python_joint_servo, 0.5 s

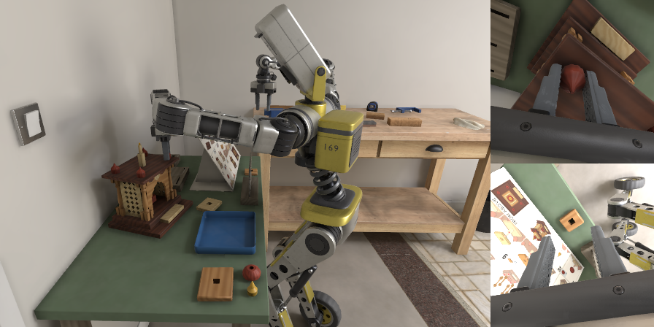R joints 143 62 -123 111 -63 96 127, 370 -294 308, 0 0 -100, -99 -12 0, 42. L joints 109 43 -105 88 -76 89 81, 495 229 219, 0 0 -100, -62 79 0, 25. Torso joints 366. Base. Camera -297 997 633, 47 -79 -39, -86 -51 0
right.servo_j([2.492, 1.082, -2.146, 1.938, -1.106, 1.684, 2.210])
right.gripper.move(0.042)
left.servo_j([1.898, 0.746, -1.831, 1.528, -1.332, 1.552, 1.411])
left.gripper.move(0.025)
torso.move(0.366)
base.move(0.000, 0.000, 0.000)

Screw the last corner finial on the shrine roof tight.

left.servo_j([1.856, 0.757, -1.767, 1.533, -1.369, 1.581, 0.222])
left.gripper.move(0.020)
